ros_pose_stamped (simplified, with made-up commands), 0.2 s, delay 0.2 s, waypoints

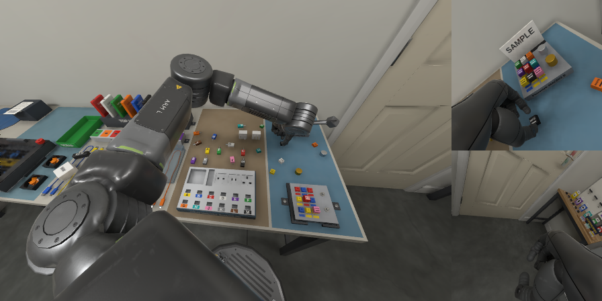R 360 -458 122, 0 0 -100, 98 -20 0, 10, tips 18 29 107, 18 65 108, 7 43 74, -10 40 66, -21 39 59. L 578 140 26, 0 0 -100, -84 -54 0, 9, tips 15 -30 125, 15 -64 126, 7 -44 74, -10 -40 66, -21 -39 59. Base. Head 37 46. Camera 112 47 500, 47 42 -77, 60 -80 -7
right_pose: {position: {x: 0.3602, y: -0.4576, z: 0.1218}, orientation: {x: 0.775, y: 0.632, z: -0.001, w: 0.001}}
right_gripper: {position: 0.0104}
right_thumb: {thumb_x: 0.0177, thumb_y: 0.0287, thumb_z: 0.1068}
right_index: {index_x: 0.0175, index_y: 0.0647, index_z: 0.1076}
right_middle: {middle_x: 0.0065, middle_y: 0.0435, middle_z: 0.0741}
right_ring: {ring_x: -0.0100, ring_y: 0.0404, ring_z: 0.0663}
right_little: {little_x: -0.0211, little_y: 0.0392, little_z: 0.0593}
left_pose: {position: {x: 0.5780, y: 0.1399, z: 0.0259}, orientation: {x: 0.877, y: -0.481, z: -0.002, w: 0.001}}
left_gripper: {position: 0.0094}
left_thumb: {thumb_x: 0.0155, thumb_y: -0.0296, thumb_z: 0.1248}
left_index: {index_x: 0.0150, index_y: -0.0645, index_z: 0.1256}
left_middle: {middle_x: 0.0066, middle_y: -0.0435, middle_z: 0.0740}
left_ring: {ring_x: -0.0098, ring_y: -0.0402, ring_z: 0.0659}
left_little: {little_x: -0.0212, little_y: -0.0392, little_z: 0.0594}
base: {forward: 0.0000, left: 0.0000, turn_left: 0.000}
head: {pan: 0.650, tilt: 0.799}

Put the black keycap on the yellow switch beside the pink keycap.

right_pose: {position: {x: 0.3598, y: -0.4577, z: 0.1225}, orientation: {x: 0.773, y: 0.635, z: -0.002, w: -0.002}}
right_gripper: {position: 0.0100}
right_thumb: {thumb_x: 0.0177, thumb_y: 0.0288, thumb_z: 0.1067}
right_index: {index_x: 0.0173, index_y: 0.0654, index_z: 0.1075}
right_middle: {middle_x: 0.0065, middle_y: 0.0436, middle_z: 0.0743}
right_ring: {ring_x: -0.0101, ring_y: 0.0406, ring_z: 0.0663}
right_little: {little_x: -0.0208, little_y: 0.0391, little_z: 0.0592}
left_pose: {position: {x: 0.5789, y: 0.1393, z: 0.0151}, orientation: {x: 0.877, y: -0.480, z: 0.000, w: 0.000}}
left_gripper: {position: 0.0104}
left_thumb: {thumb_x: 0.0144, thumb_y: -0.0285, thumb_z: 0.1248}
left_index: {index_x: 0.0158, index_y: -0.0635, index_z: 0.1256}
left_middle: {middle_x: 0.0066, middle_y: -0.0437, middle_z: 0.0740}
left_ring: {ring_x: -0.0099, ring_y: -0.0394, ring_z: 0.0649}
left_little: {little_x: -0.0219, little_y: -0.0401, little_z: 0.0586}
base: {forward: 0.0002, left: 0.0000, turn_left: 0.000}
